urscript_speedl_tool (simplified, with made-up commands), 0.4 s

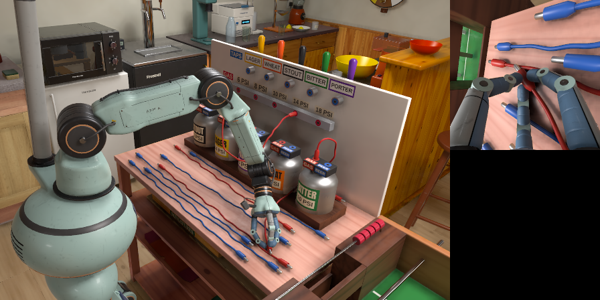R 161 829 925, 9 64 -76, -15 77 62, 11, tips 0 -13 145, 15 3 146, -12 3 145. Base. Camera 844, 1 47 88, 100 -3 0

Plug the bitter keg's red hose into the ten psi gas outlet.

speedl(in_tool([0.005, -0.044, -0.043, 0.02, -0.05, -0.03]), a=5)
rq_move(255)
set_thumb([0.000, 0.000, 0.000])
set_index([0.000, 0.000, 0.000])
set_middle([0.000, 0.000, 0.000])
set_base([0.000, 0.000, 0.000])
